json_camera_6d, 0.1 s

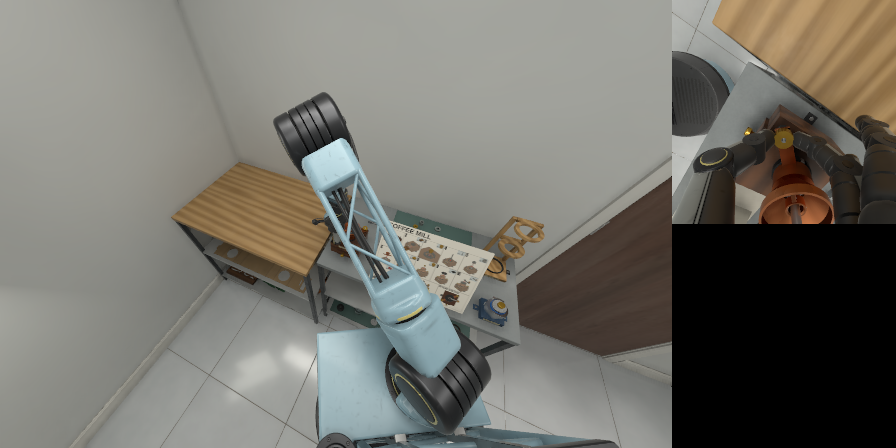R -3 62 1094, 0 61 79, -14 -79 60, 19, tips 0 -23 175, 30 100 174, 0 20 177, -30 97 175. Base. Camera 986, 0 -64 -77
{"arm": {"position": [-0.003, 0.062, 1.094], "rotation": [-0.990, 0.108, -0.087, -0.139, -0.786, 0.603], "gripper": 0.019, "thumb": [0.000, -0.023, 0.175], "index": [0.030, 0.100, 0.174], "middle": [0.000, 0.020, 0.177], "ring": [-0.030, 0.097, 0.175]}, "base": [0.000, 0.000, 0.000]}

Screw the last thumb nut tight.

{"arm": {"position": [-0.003, 0.062, 1.095], "rotation": [-0.991, 0.105, -0.084, -0.135, -0.786, 0.603], "gripper": 0.020, "thumb": [0.000, -0.024, 0.175], "index": [0.030, 0.102, 0.173], "middle": [0.000, 0.021, 0.177], "ring": [-0.030, 0.098, 0.175]}, "base": [0.000, 0.000, 0.000]}
